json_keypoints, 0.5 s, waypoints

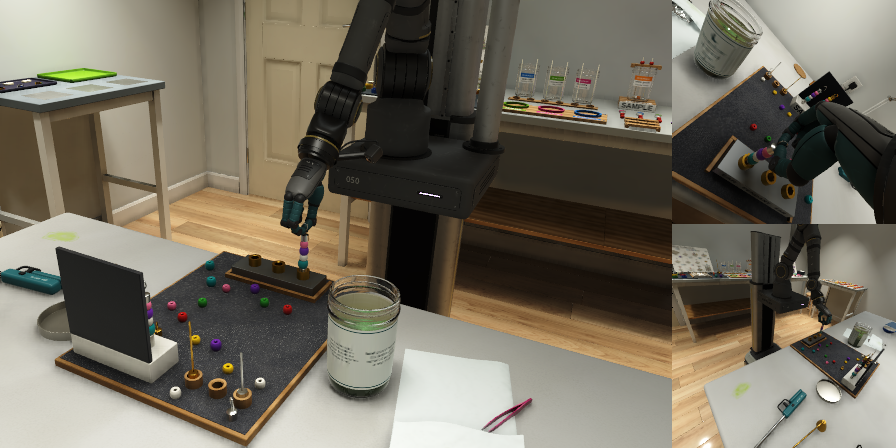R 445 -13 846, 8 -1 -100, 99 -9 8, 0, tips 15 31 90, 16 43 92, 6 37 62. Base. Camera 1128 350 1201, -84 -37 -40, -42 90 4
{"arm": {"points": [435.7, -11.7, 966.0, 435.5, -11.8, 845.6, 455.4, -13.5, 847.2], "thumb": [14.6, 30.6, 89.9], "index": [16.2, 43.3, 91.6], "middle": [5.6, 37.0, 61.5]}, "base": [0.0, 0.0, 0.000]}

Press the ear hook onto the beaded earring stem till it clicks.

{"arm": {"points": [434.3, -11.1, 949.9, 434.1, -11.3, 829.5, 454.0, -13.9, 831.2], "thumb": [15.4, 33.6, 89.2], "index": [16.9, 40.6, 90.0], "middle": [5.6, 37.0, 57.9]}, "base": [-0.2, 0.1, 0.000]}
